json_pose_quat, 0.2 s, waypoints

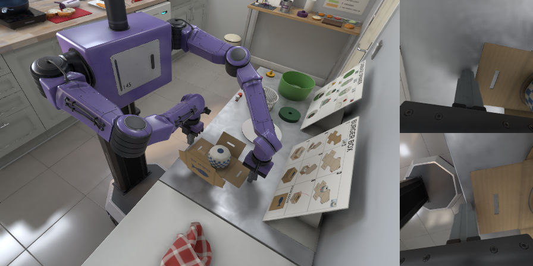R 303 101 15, 2 0 -100, 100 4 2, 0. L 611 114 16, -2 0 -100, -100 -4 2, 0. Base. Camera 716 -426 747, -40 58 -71, 77 63 8
{"right": {"position": [0.303, 0.101, 0.015], "rotation": [0.007, 0.692, 0.722, 0.005], "gripper": 0.000}, "left": {"position": [0.611, 0.114, 0.016], "rotation": [0.007, 0.722, -0.692, -0.006], "gripper": 0.000}, "base": [0.000, 0.000, 0.000]}

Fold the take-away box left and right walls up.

{"right": {"position": [0.309, 0.101, 0.010], "rotation": [0.007, 0.695, 0.719, 0.005]}, "left": {"position": [0.606, 0.111, 0.011], "rotation": [0.007, 0.720, -0.694, -0.006]}}
